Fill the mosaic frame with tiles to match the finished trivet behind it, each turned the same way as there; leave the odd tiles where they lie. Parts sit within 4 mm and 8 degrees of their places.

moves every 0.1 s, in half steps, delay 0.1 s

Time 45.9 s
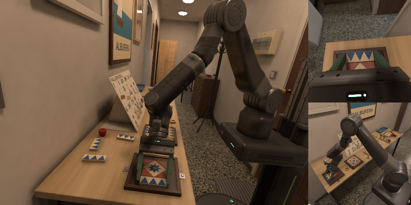C517 R508591347496574433400500506079e555465397

hold
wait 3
R500480502500500502500
R497458505498500502506
R478442512494500503500
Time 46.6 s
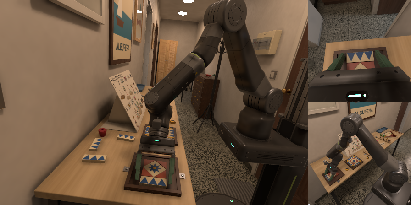C517 R508590347496574433400500507089e556464397

R453440523492500503500
R427452536490500502500
R410470541490498500500
R402486544489496498500
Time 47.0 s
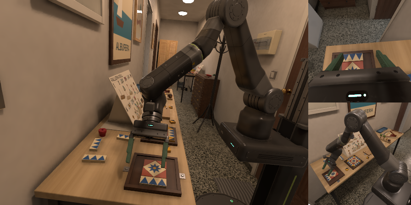C517 R499579351494571430400498507095e557461403

R402494544491494498500
R403498546492494499500
R403502546494492501500
R406508544496492503500
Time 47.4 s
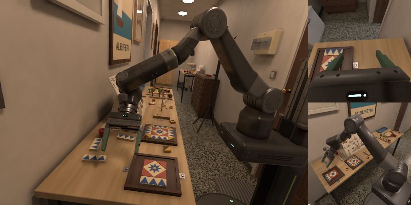C517 R477577361498566425400500502095e545472410

R413516538496492503500
R432528531496494501500
R453538521498496500500
R476538511500498500500
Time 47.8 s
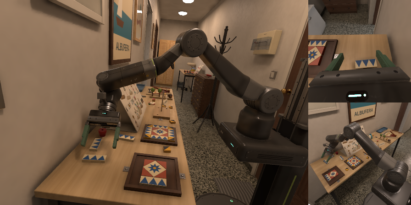C517 R459581370503564423400500496095e534488415

R492530503
R500516502
hold
hold
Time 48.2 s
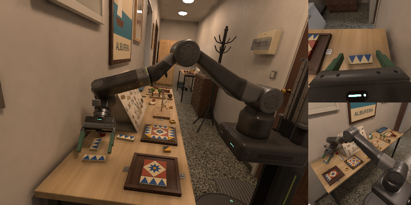C517 R455588371504564423400500495095e531496416

R502498500
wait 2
R502508500
R502518500
R502522500
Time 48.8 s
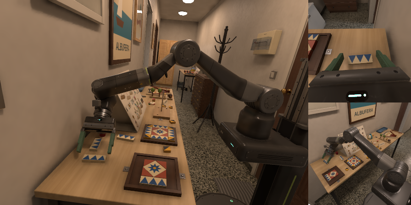C517 R455588371504564423400500495095e530496416

R502518500
R502512500
R502506502
R502502502
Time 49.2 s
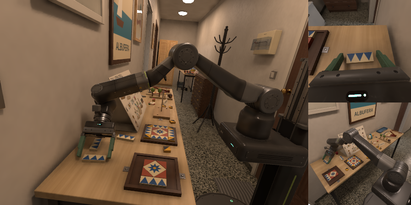C517 R455593371504564423400500495095e529499416

hold
R502500500500500500460
R502498500500500500460
R502498502500500500460
R502498502
